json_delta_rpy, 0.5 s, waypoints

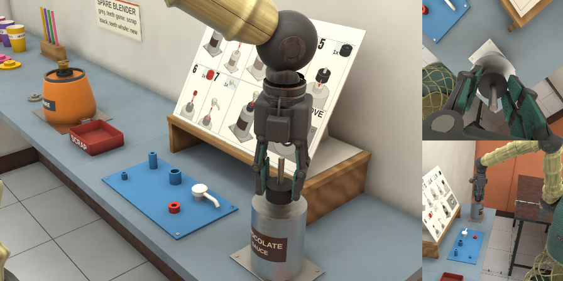R 463 -537 175, 0 -1 -100, -17 -99 1, 45. Camera -241 -538 599, 88 14 -45, 15 -99 -2

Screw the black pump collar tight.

{"arm": {"position": {"x": -0.1, "y": -0.1, "z": 0.0}, "rotation": {"roll": 0.0, "pitch": 0.0, "yaw": 7.5}, "grip": 0.52}}
